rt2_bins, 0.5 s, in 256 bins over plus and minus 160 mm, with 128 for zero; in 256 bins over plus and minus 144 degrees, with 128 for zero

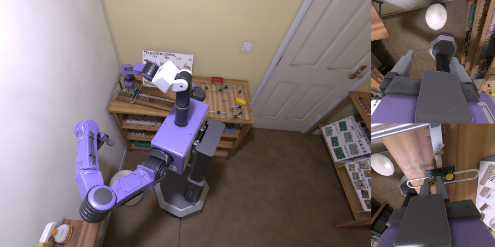R 610 -322 119, 0 0 -100, 20 -98 0, 18. L 380 251 323, 0 0 -100, 0 -100 0, 94. Base. Camera -140 479 1233, 18 -53 -83, -91 -41 6

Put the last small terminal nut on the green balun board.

0 128 128 118 128 128 128 254 128 128 128 128 128 128 0 128 128 128
